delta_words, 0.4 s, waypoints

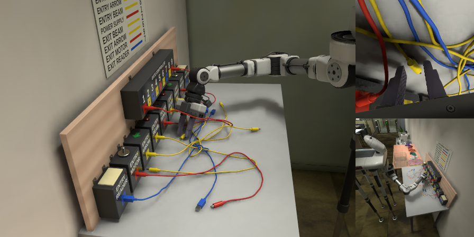R -26 621 1060, -33 85 -40, 78 1 -63, 28. Base. Camera 643, -4 47 88, 100 8 0

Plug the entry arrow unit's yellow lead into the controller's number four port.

R left 1 down 5 near 1 tipaway 0 B500500500
